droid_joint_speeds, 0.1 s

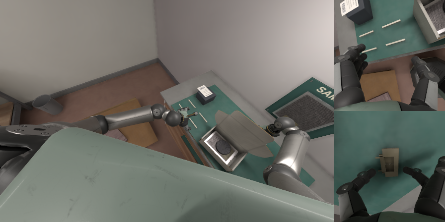R joints 23 23 27 54 -60 -82 32, 512 -512 50, -2 -1 -100, 99 -11 -2, 60, tips 0 -40 137, 23 102 129, 0 38 139, -23 103 129. L joints 25 29 -61 114 -38 -64 131, 466 -20 168, 49 -32 -81, -83 -46 -33, 106, tips 0 63 145, 23 -61 147, 0 -61 147, -23 -61 146. Torso joints 915. Base. Head 16 60. Camera 119 17 825, 48 14 -86, 28 -96 0

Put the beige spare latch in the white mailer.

[-0.04, 0.06, -0.22, -0.14, 0.25, 0.25, -0.10, 0.53, 0.000, 0.000, 0.000, 0.000, 0.000, 0.000, 0.000, 0.000, 0.000, 0.000, 0.000, 0.000, 0.00, 0.00, 0.00, 0.00, 0.00, 0.00, 0.00, 0.16, 0.000, 0.000, 0.000, 0.000, 0.000, 0.000, 0.000, 0.000, 0.000, 0.000, 0.000, 0.000, 0.000, 0.000, 0.000, 0.00, 0.00, 0.00]
